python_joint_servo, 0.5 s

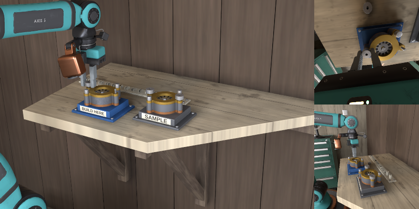R joints 13 -26 124 0 82 166, 384 -77 86, 0 0 -100, 1 -100 0, 25. Camera -925 -918 712, 83 38 -42, 41 -91 -2
arm.servo_j([0.232, -0.449, 2.167, -0.002, 1.425, 2.897])
arm.gripper.move(0.025)

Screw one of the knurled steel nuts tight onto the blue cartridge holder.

arm.servo_j([0.229, -0.450, 2.167, -0.003, 1.426, 2.566])
arm.gripper.move(0.040)
